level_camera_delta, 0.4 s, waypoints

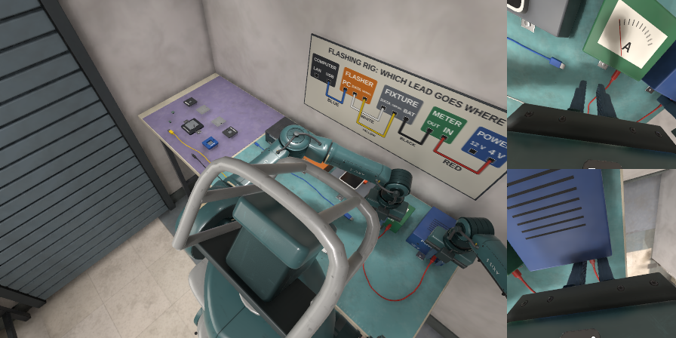R 509 865 294, 0 100 1, 69 1 -73, 20. L 353 829 412, 0 100 -2, 84 -1 -54, 20. Base. Camera 904, -5 79 61, 100 6 0

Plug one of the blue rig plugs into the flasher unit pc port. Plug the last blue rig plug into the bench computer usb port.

R499480490499511501500 L486500513501487500500
